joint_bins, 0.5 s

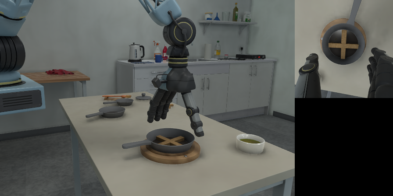R joints 63 32 24 113 -20 38 -119, 495 -411 89, 0 0 -100, -6 100 0, 152, tips 0 -93 177, 30 91 178, 0 90 178, -30 91 178. Torso joints 481. Camera -24 -959 336, 58 78 -22, 81 -59 1

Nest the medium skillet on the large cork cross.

115 117 130 149 128 118 144 247 128 133 128 128 124 128 128 123 128 128 123 129 128
